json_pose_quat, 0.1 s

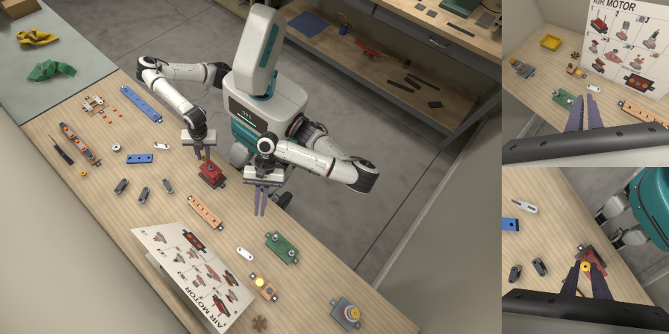R 353 -59 139, 0 0 -100, -67 75 0, 25. L 410 288 223, 47 33 -82, 57 -82 0, 9. Base. Camera 700 456 1151, -38 -29 -88, -65 76 3
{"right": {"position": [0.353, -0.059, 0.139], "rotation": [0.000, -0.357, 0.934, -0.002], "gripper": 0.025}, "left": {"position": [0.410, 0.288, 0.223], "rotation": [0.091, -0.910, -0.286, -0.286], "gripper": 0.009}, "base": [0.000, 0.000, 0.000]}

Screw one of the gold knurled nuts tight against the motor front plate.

{"right": {"position": [0.353, -0.056, 0.126], "rotation": [0.000, -0.361, 0.933, -0.002], "gripper": 0.019}, "left": {"position": [0.411, 0.287, 0.223], "gripper": 0.010}}
